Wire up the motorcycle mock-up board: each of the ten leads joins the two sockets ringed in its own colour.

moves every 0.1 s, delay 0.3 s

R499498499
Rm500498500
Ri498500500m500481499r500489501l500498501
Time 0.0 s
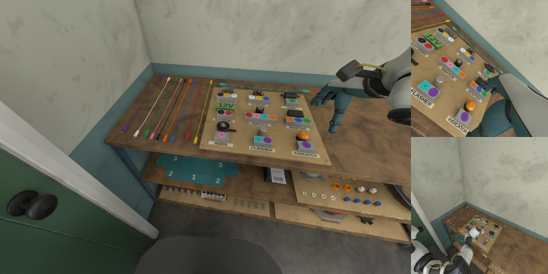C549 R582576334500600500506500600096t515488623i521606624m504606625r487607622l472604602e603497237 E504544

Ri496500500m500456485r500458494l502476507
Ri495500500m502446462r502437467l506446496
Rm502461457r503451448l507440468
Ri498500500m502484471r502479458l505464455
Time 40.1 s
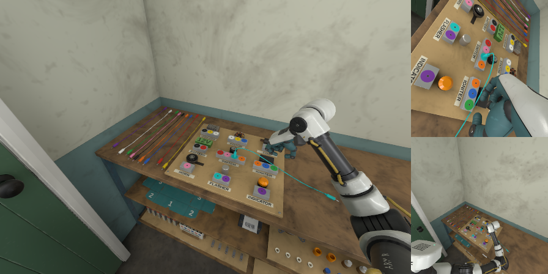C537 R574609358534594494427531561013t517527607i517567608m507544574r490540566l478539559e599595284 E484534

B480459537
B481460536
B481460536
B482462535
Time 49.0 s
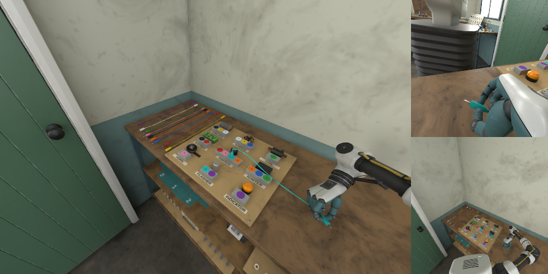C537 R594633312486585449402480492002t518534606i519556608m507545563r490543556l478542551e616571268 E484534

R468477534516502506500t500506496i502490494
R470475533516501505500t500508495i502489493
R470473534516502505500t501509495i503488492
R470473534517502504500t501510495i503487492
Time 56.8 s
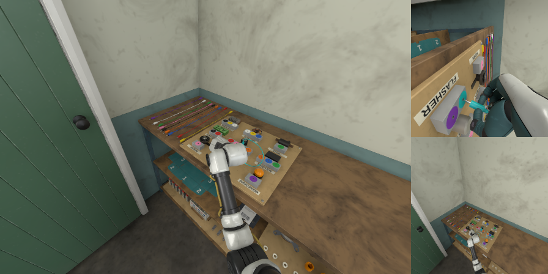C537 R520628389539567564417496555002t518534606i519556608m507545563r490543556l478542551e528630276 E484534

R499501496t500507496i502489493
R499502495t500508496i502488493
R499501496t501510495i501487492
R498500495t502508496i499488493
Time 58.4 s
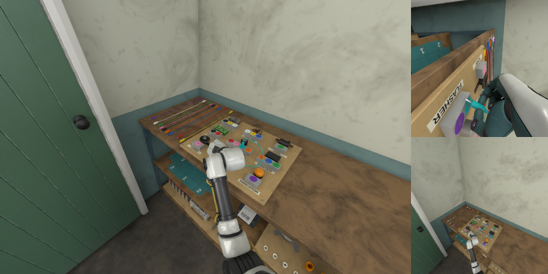C537 R518630385539567563417496555001t518534606i519556608m507545563r490543556l478542551e525631273 E484534

R501488501
R502490503
hold
R500497500
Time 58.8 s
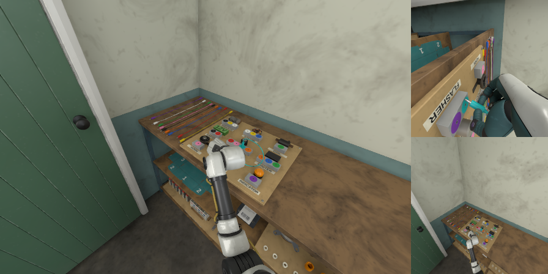C537 R518627385539567563417496555002t518534607i519556608m507545563r490543556l478542551e525631274 E484534

hold
hold
R504499509
R508501517500500501500
R507503514
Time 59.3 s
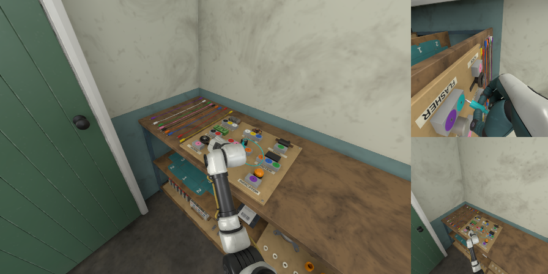C537 R519626386539567563417496555002t518534607i519556608m507545563r490543556l478542551e525630275 E484534

R503505505
R499506499
R498505497
R498503497t501504497
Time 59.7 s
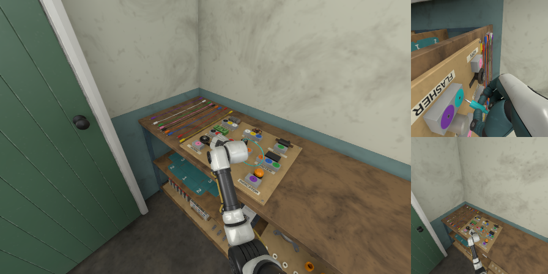C537 R521628391538567563417496555002t518534607i519556608m507545563r490543556l478542551e529629279 E484534

R498503497t501506497i502491495
R498503496t501507496i502490494
R498503495t501509495i502488493
R499503494t502510495i503487492
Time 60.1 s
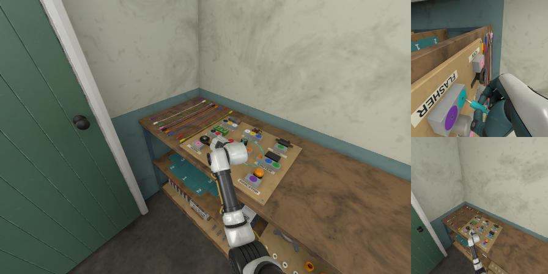C537 R521629391538567564417495555002t518534606i519556608m507545563r490543556l478542551e529630278 E484534

R499503494t502511494i502486490
R499500495i501486491
R499498496t502509496i502488493
R499499496t501505498i501492495
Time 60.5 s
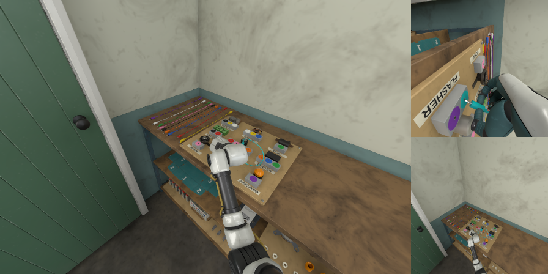C537 R521630389538567563417496555001t518534606i519555608m507545563r490543556l478542551e529630277 E484534

R499499496t501503499i502493496
R499499496t501504498
R499500495t501506497i502491495
R497501495t501507496i501489493
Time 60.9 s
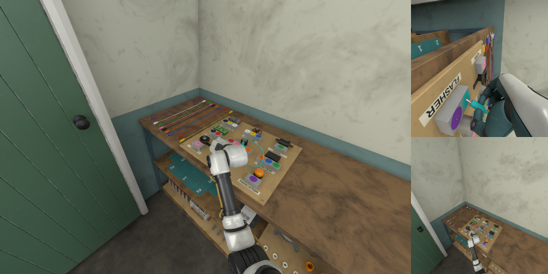C537 R521630388538567563417495555002t518534606i519556608m507545563r490543556l478542551e529631276 E484534

R496501494t501509495i501488492
R495501494t501510495i501487491
R495501494t501511495i501485490
R494501494
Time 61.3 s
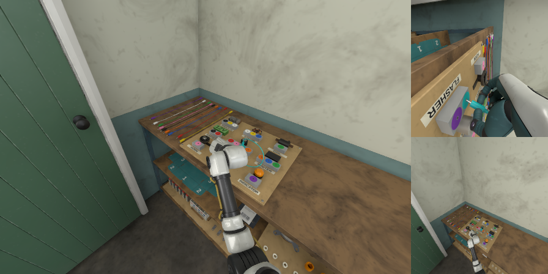C537 R520629387538567564417495555002t518534606i520556608m507545563r490543556l478542551e528631275 E484534

R494501494i503485490
Rt502511494
R499499497t502509495i502487491
Rt501508496i502490495
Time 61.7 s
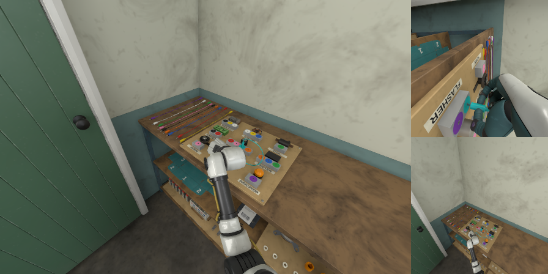C537 R518630385538567563417496555002t518534606i519556608m507545563r490543556l478542551e526631273 E484534

Rt500506497i502492496
Rt500509495i502489494r500500501
Rt501515491i503483489m500500501l501500501
R500499499t503523485i505477482
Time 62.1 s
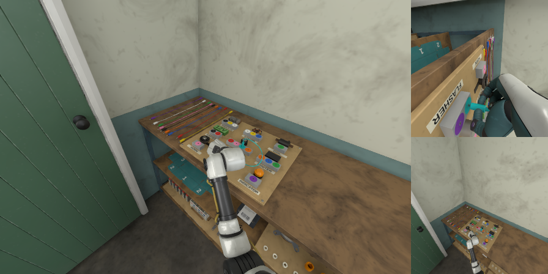C537 R518630385538567563417496555002t518534606i519556609m507545563r490543556l478542551e525631273 E484534

R500502500t502519489i504480486m500500499r500500499l500501500
R500505499t502515492i504483490l500501499
R500508499t502517490i504482488l500500499
R500510499t503519488i505480485
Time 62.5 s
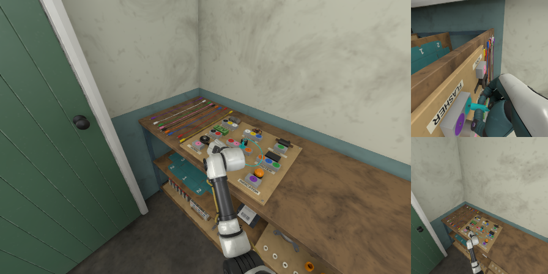C537 R518631385538567563417495555002t517534606i519556609m507545563r490543556l478542551e526632273 E484534

R501510499t504522486i506477483
R502509500t504524484i506475480
R500511500t505526482i507473478
R499512500t505527480i507472476
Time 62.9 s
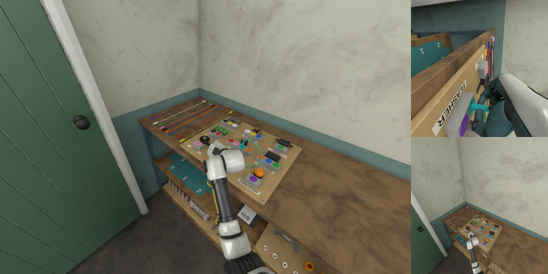C537 R518632386538567564417495555001t516534606i518556609m507545562r490543555l478542550e526632272 E484534

R499513499
R500514498
R500513499
R499513500
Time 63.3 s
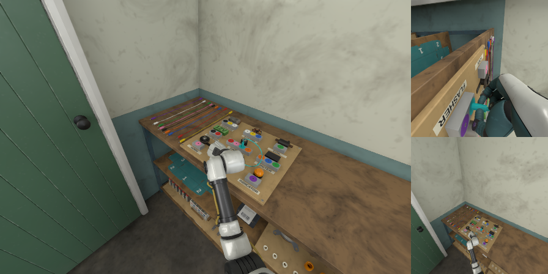C537 R518633386538566565417494555001t516535605i518557609m507545562r490543555l478542550e526632273 E484534

hold
hold
R499506501
R498500500
R498496500
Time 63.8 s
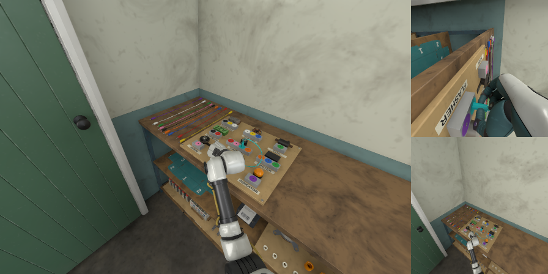C537 R518633386538566565417494555000t515536605i518558609m507545562r490543555l478542550e527632273 E484534

R498494500
R498497500
R499500500
R499501500
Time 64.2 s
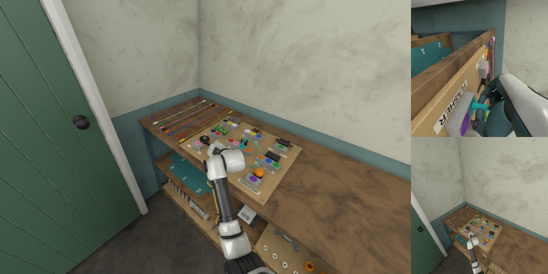C537 R518632385538568563417496555000t516536606i518557609m507545562r490543555l478542550e526632272 E484534

hold
hold
Rt505524484i506474479m500500501r500500501l500500501
R498500500t503511495i503489491m500499505r500499502l501498502
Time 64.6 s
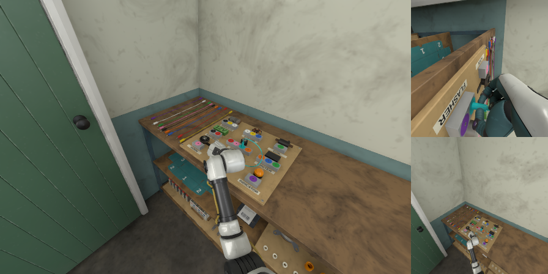C537 R518632385538567564417495555000t516536606i518557609m507545562r490543556l478542551e526632272 E484534

R498499499t500490500i499510497m499499509r500498506l501497505
R497498497t498484501i497518498m499501508r500498509l501498508
R496492495t499482501i494521500m500500506
R495485492t500490501i496510501m500499504r500500506
R493475488t501497500i499502500r500500503
R492468486r500500501
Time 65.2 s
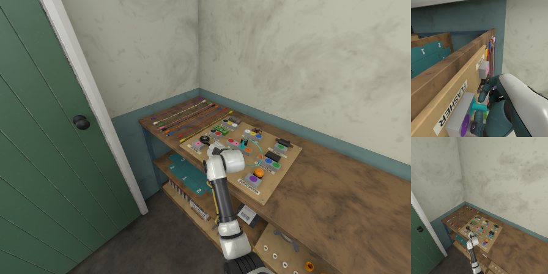C537 R518632385538567563417496555018t516524606i518570607m506545571r490540563l479539557e525632272 E484534

R492462488i500499500r500500499
R494459490
R496458493
R497463495
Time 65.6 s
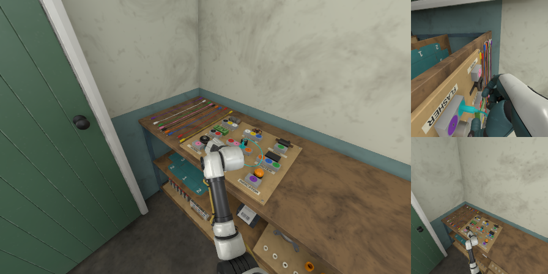C537 R515622380538567564417496555026t516518607i516576607m506543574r490540567l479539559e518630273 E484534

R498476497
R499490498
hold
hold
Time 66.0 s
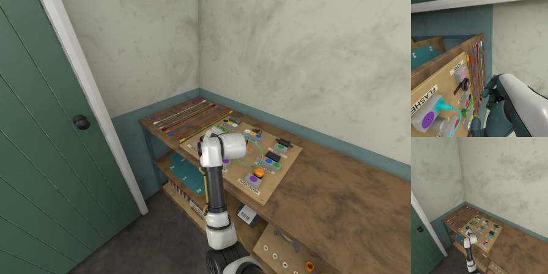C537 R514606378538567564417496555026t516518607i516575608m506543574r490540566l479539559e513625279 E484534

hold
B503503499
B508509496
B515515493
B521521491
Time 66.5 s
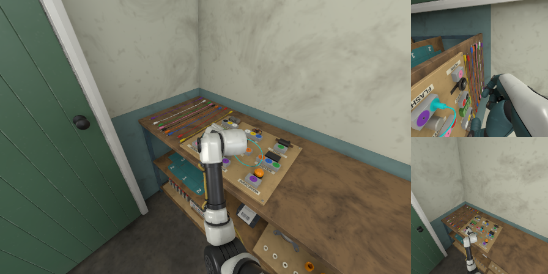C537 R514605378538567563417496555026t516518607i516575608m506543574r490540566l479539559e513625279 E484534

B527526489
B532531487
B537535485
B540539483
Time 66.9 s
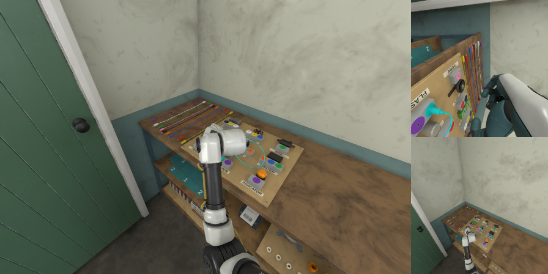C537 R513605378538567564417495555026t516518607i516575608m506543574r490540566l479539559e510625280 E484534

B543542482
B546544481
B549547480
B550548479
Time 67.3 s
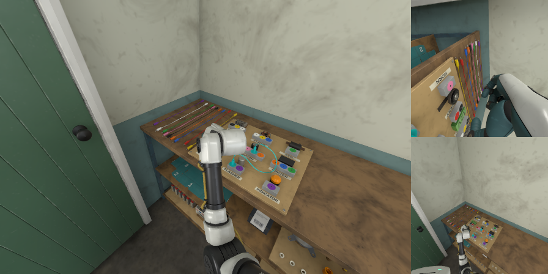C537 R513605378538567563417496555026t516518607i516575608m506543574r490540566l479539559e510625281 E484534

B550548479
B550548479
B549547479
B547545480
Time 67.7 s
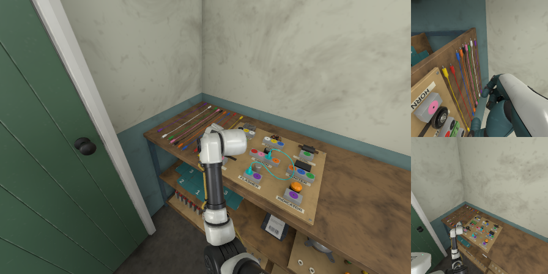C537 R514605378538567563417496555026t516518607i516575608m506543574r490540566l479539559e510625281 E484534

B545543481
B541539483
B537536484
B533532486
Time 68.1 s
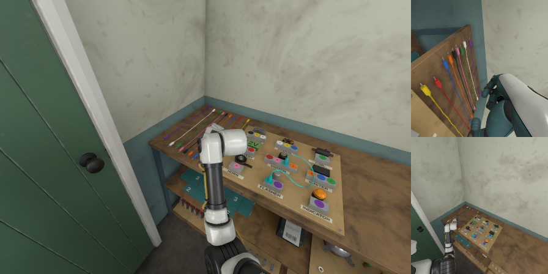C537 R514605378538567563417496555026t516518607i516575608m506543574r490540566l479539559e512625280 E484534

B527527488
B521521491
B516515494
B510510496
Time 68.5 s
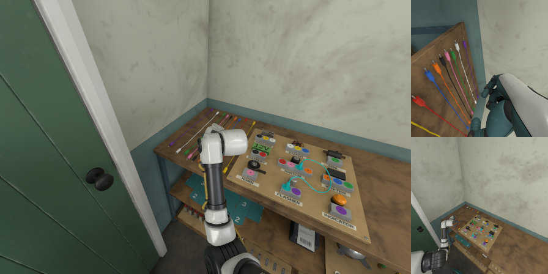C537 R514605377538567563417496555026t516518607i516575608m506543574r490540566l479539559e513625279 E484534

hold
hold
hold
hold
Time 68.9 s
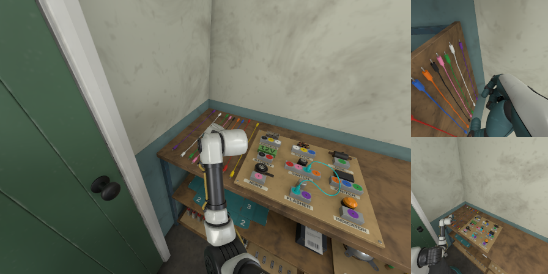C537 R514605377539567563417496555026t516518607i516575608m506543574r490540566l479539559e514625278 E484534

hold
hold
hold
hold
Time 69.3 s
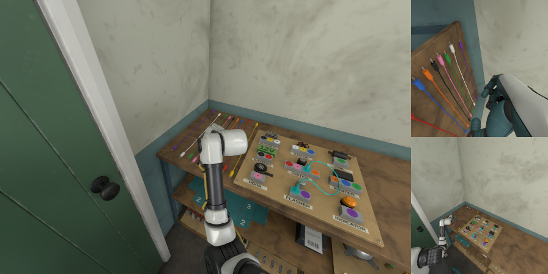C537 R514605378538567563417496555026t516518607i516575608m506543574r490540566l479539559e513625279 E484534

hold
hold
hold
E491500
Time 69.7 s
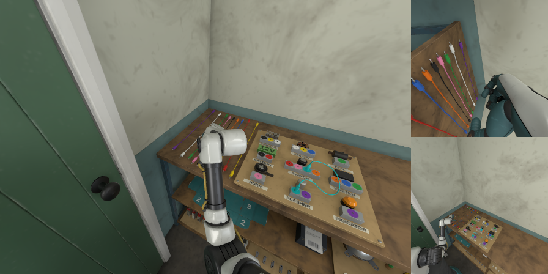C537 R514605378538567563417496555026t516518607i516575608m506543574r490540566l479539559e513625279 E484534

E467499
E437499
E416498
E415499
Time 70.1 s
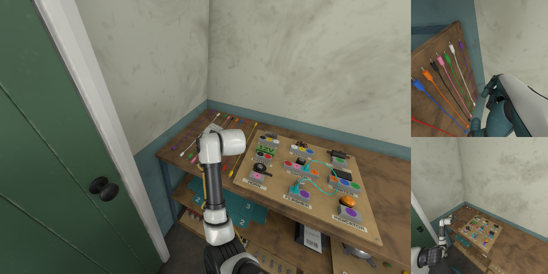C537 R507606378536567565414496552026t516518607i516575608m506543574r490540566l479539559e511625279 E481534

E438499
hold
hold
hold
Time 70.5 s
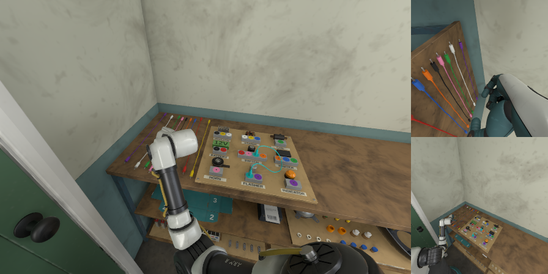C536 R457606373512567573402496520026t516518607i516575608m506543574r490540566l479539559e493625281 E462534

hold
hold
hold
R499510511493499502500t500502500i500498500
R498522524485498503500t500505500i500495500
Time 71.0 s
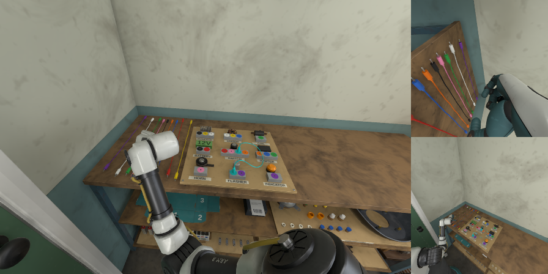C536 R450606371509567574401496516026t516518607i516575608m506543574r490540566l479539559e490625281 E459534

R499527527481498504500
R498525520481499504500i500495500
R498523513481499505500i500495500
R498521510481500505500
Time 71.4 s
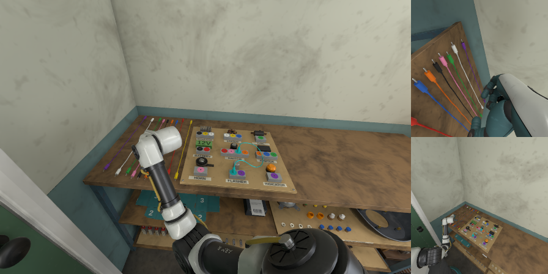C536 R449614378505579561401495515020t516522607i517571608m506543574r490540566l479539559e499624293 E459534

R499520507482500505500t501503500i500498500
R500518506482500505500t501504500
R501518504481500504500t500501499i500497499
R502516502481499504500t500505498i501493498m500500498r500500498l500500498
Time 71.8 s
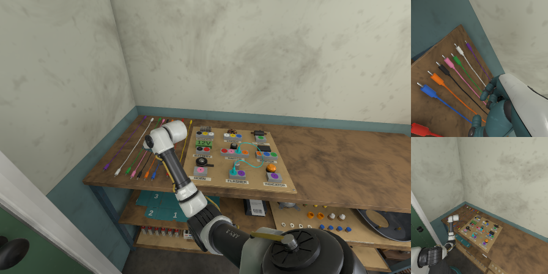C536 R448625382499593537402492516016t517524607i517567608m506543574r490540566l479539559e505620304 E459534

R504514500482499503500t500501499i500498499m500501500r500500499l501500500
R507512499482499503500t500500501i499503501m500500501r500500501l500500501
R509509496482498502500i499504501r500500501
R511507494482496501500
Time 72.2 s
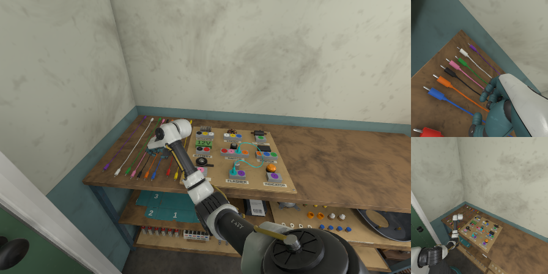C536 R449633383494599509402492517009t517529605i518562606m506543573r490540565l479539558e510616311 E459534

R513503492482494499500
R516501490483492498500
R519498487484491498500
R520496487486490498500
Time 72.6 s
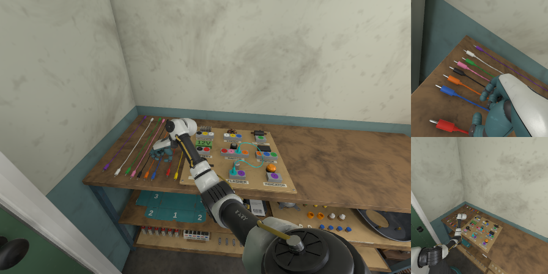C536 R453637380493598482401495514013t517527607i517566608m506543574r490540566l478539560e513610318 E459534

R513496491491493498500
hold
R500498498
hold
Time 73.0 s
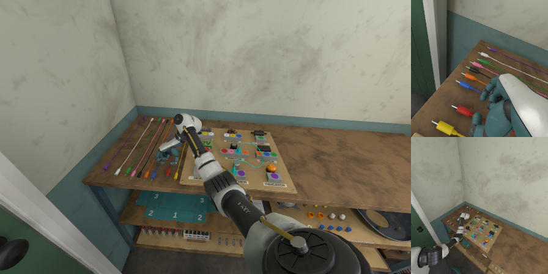C536 R461636375499593463400500502013t517527607i517566608m506543574r490540566l478539560e515605322 E459534

R500499497
R498504490501501500500
R496510483501502500500
R497514486
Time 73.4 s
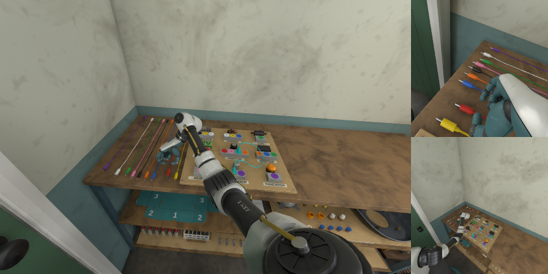C536 R461637374499593462400500502013t517527607i517566608m506543574r490540566l478539560e515605322 E459534

R499514493
R500510498
R500505499
R498501499
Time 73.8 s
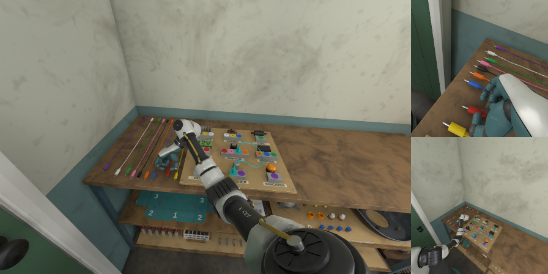C536 R460642370499593463400500503013t517527607i517566608m506543574r490540566l478539560e517611318 E459534

R496500499
R495500499
R494500499
R494499499
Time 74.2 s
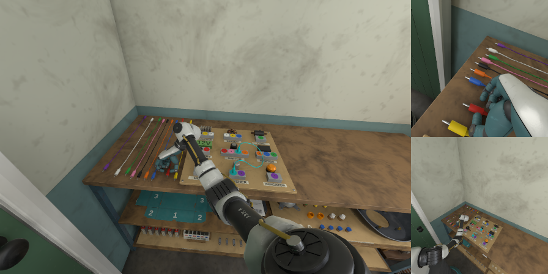C536 R459644370499593463400500503013t517527607i517566608m506543574r490540566l478539560e516611318 E459534

R495499499
R498500499
R501502498
hold
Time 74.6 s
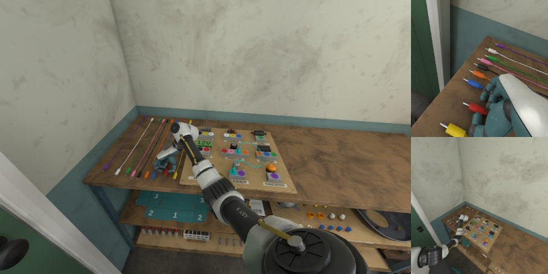C536 R456645370499593463400500503013t517527607i517566608m506543574r490540566l478539560e514610318 E459534

hold
hold
hold
Rt500505500i500495500
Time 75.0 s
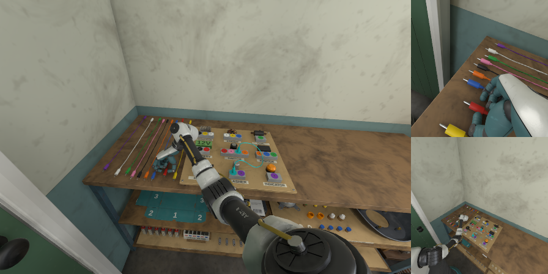C536 R456645371499593463400500503012t517528606i517566607m506543574r490540566l478539560e514610318 E459534

hold
hold
Ri501496501
Ri501496501
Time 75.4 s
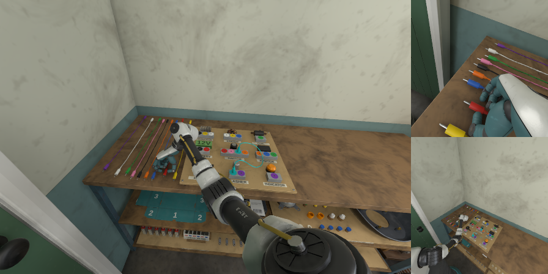C536 R456645371499593463400500503008t518531606i518563607m506543574r490540566l478539560e513610318 E459534

Rt500502501i501495501
Rt500503500i500495500
Rt499500500i500499499
Rt500505498i500495497m500500498r500500498l501500499
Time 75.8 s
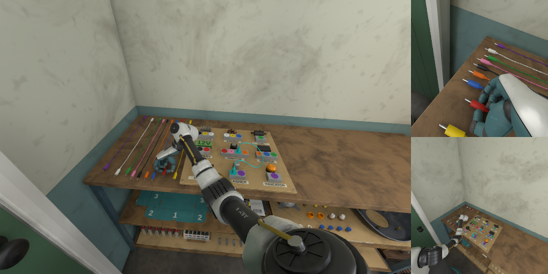C536 R456645371498593463400500503004t518533606i519559608m506543574r490540566l478539560e514610318 E459534

Rt501510495i502491494m500500497r500500497l501500497
R501499499t501512494i502488493m500500497r500500497
R501494499i502489494m500500497r500500497l501500497
R500485498t501512495i502488495m500500497r500500497
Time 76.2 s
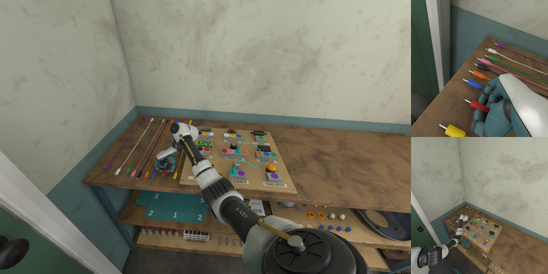C536 R456645370499593463400500503001t518534605i519557607m506543573r490540564l479539558e514610318 E459534

R500474498t501507497i502492497m500500497r500500497l500500498
R499465496500500501500t501504499i501495498m500500497r500500497l500500498
R495457489501500503500t501504498m500500497l500500498
R491451482502499506500m500500497r500501497l500501498
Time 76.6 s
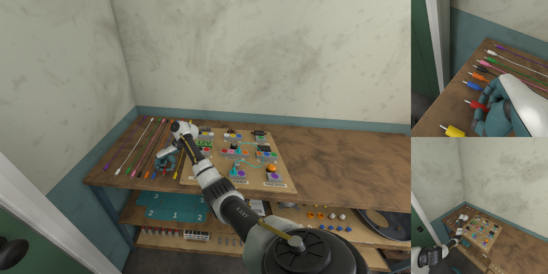C536 R457640370499593463400500503000t517535606i519557608m506543569r490540561l479539555e514609318 E459534

R491449477503499507500t501505497i501494497m500500497l500501498
R493449475503499506500t501507497i501493496m500501498
R495450473503498506500t501508496i502492495m500501498r499501499l500501499
R496451472504497506500t501510495i502490494l500501499
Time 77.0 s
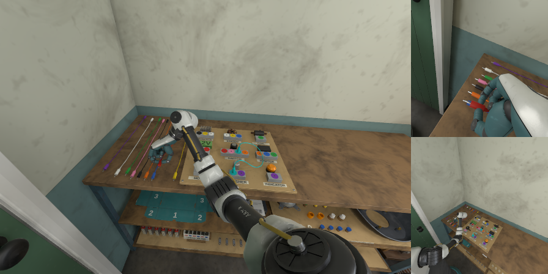C536 R453621364492594466400493503001t518534606i519557608m506543565r490541557l479540552e517610319 E459534

R497452470504497506500t501511494i502489493m500501499r500501499
R499453469505497506500t501512494i501488493r500502499
R501453467505497505500t502512494
R502454466506498505500t502514493i500487492
